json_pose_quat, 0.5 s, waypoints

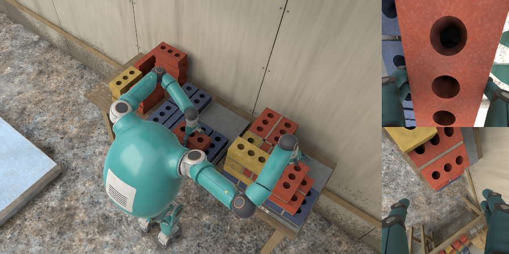R 309 -596 466, 26 -26 -93, 85 -39 35, 126, tips 0 -75 146, 12 74 147, -12 74 147. L 338 -21 157, 7 0 -100, -100 1 -7, 96, tips 0 60 146, 12 -53 147, -12 -53 147. Base. Camera -550 -620 1704, 49 34 -80, 60 -80 4
{"right": {"position": [0.309, -0.596, 0.466], "rotation": [0.181, 0.833, 0.521, 0.043], "gripper": 0.126, "thumb": [0.000, -0.075, 0.146], "index": [0.012, 0.074, 0.147], "middle": [-0.012, 0.074, 0.147]}, "left": {"position": [0.338, -0.021, 0.157], "rotation": [0.026, -0.703, 0.710, -0.025], "gripper": 0.096, "thumb": [0.000, 0.060, 0.146], "index": [0.012, -0.053, 0.147], "middle": [-0.012, -0.053, 0.147]}, "base": [0.000, 0.000, 0.000]}

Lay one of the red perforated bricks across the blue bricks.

{"right": {"position": [0.308, -0.596, 0.467]}, "left": {"position": [0.338, -0.021, 0.147], "rotation": [0.027, -0.703, 0.710, -0.030], "gripper": 0.081, "thumb": [0.000, 0.021, 0.143], "index": [0.012, -0.023, 0.144], "middle": [-0.012, -0.022, 0.144]}}
